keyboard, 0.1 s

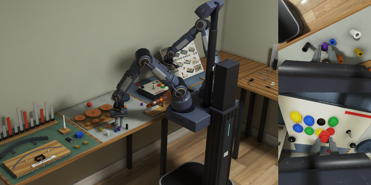R 190 1237 2832, -24 96 15, -53 0 -85, 23. L -126 1335 2251, -1 100 0, -98 -1 -21, 18. Base. Camera 1372, 0 44 90, 100 0 0

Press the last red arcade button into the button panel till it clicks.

R> d5 f9 s1 x5
